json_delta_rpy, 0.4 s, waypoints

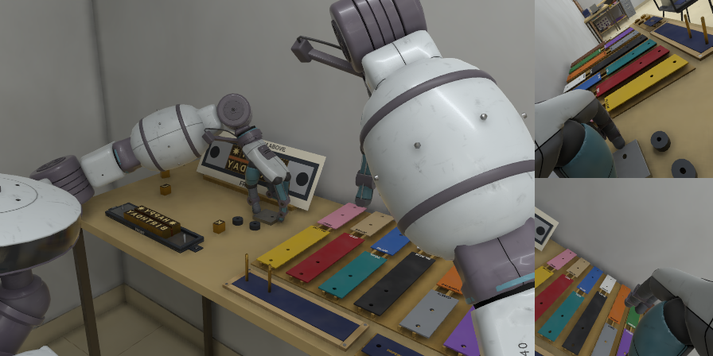R 651 -321 286, 0 0 -100, 100 0 0, 119, tips 21 -14 152, 30 130 154, 6 130 155. L 877 89 21, 0 -1 -100, -6 100 -1, 32, tips 22 -22 153, 22 -93 154, 8 -55 83. Base. Camera 25 -616 562, 71 59 -38, 64 -77 1

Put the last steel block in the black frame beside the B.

{"right": {"position": {"x": 0.1, "y": 0.6, "z": 0.2}}, "left": {"position": {"x": -5.7, "y": 32.7, "z": -1.5}, "rotation": {"roll": -0.2, "pitch": 0.0, "yaw": 0.0}, "grip": 0.14, "thumb": {"thumb_x": 0.0, "thumb_y": -3.3, "thumb_z": -0.6}, "index": {"index_x": 0.1, "index_y": 3.7, "index_z": -0.4}, "middle": {"middle_x": 0.0, "middle_y": 0.3, "middle_z": 0.1}}, "base": {"forward": -0.1, "left": 0.1, "turn_left": 0.0}}
